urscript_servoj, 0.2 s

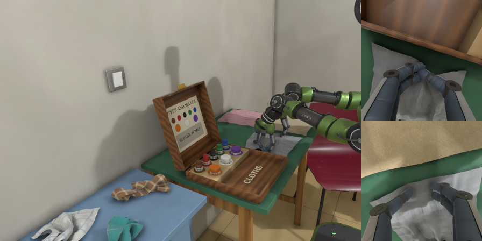R joints -23 -7 108 -23 -69 -143, 456 -107 797, -1 0 -100, -98 22 1, 33, tips 0 -25 145, 12 25 146, -12 26 146. L joints -24 -8 109 -23 -70 -143, 446 102 796, -2 0 -100, 98 20 -2, 0, tips 0 1 140, 12 -4 144, -12 -5 144. Torso joints 625. Base. Camera 68 1128 1357, 61 -72 -34, -78 -61 -10
servoj([-0.3949, -0.1214, 1.8912, -0.4007, -1.2081, -2.4955]) # right
rq_move(188) # right
set_thumb([0.000, -0.025, 0.145]) # right
set_index([0.012, 0.025, 0.146]) # right
set_middle([-0.012, 0.026, 0.146]) # right
servoj([-0.4184, -0.1363, 1.9035, -0.4054, -1.2181, -2.4915]) # left
rq_move(255) # left
set_thumb([0.000, 0.001, 0.140]) # left
set_index([0.012, -0.004, 0.144]) # left
set_middle([-0.012, -0.005, 0.144]) # left
set_torso([0.625])
set_base([0.000, 0.000, 0.0000])

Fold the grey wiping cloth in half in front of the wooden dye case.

servoj([-0.3931, -0.1228, 1.8824, -0.3994, -1.2021, -2.4934]) # right
rq_move(209) # right
set_thumb([0.000, -0.015, 0.142]) # right
set_index([0.012, 0.017, 0.144]) # right
set_middle([-0.012, 0.017, 0.144]) # right
servoj([-0.4178, -0.1354, 1.9002, -0.4055, -1.2160, -2.4912]) # left
rq_move(254) # left
set_thumb([0.000, -0.007, 0.135]) # left
set_index([0.012, 0.006, 0.139]) # left
set_middle([-0.012, 0.004, 0.140]) # left
set_base([0.000, 0.000, -0.0001])
